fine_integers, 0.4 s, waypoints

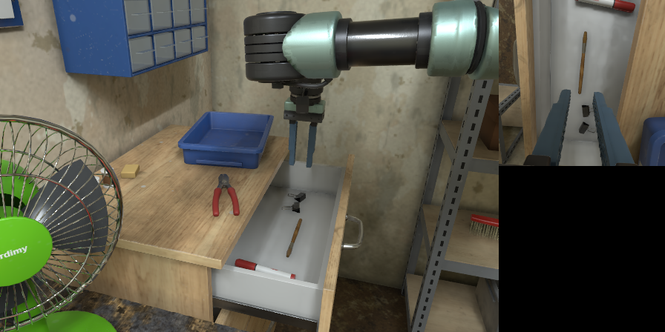R 366 -314 213, 0 -1 -100, 100 0 0, 27. Camera 247 468 558, 27 -87 -42, -96 -30 1
36561,-31423,21336,22190,22128,-36,2713

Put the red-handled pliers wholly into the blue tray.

41708,-27400,24915,19541,22413,-1662,7976
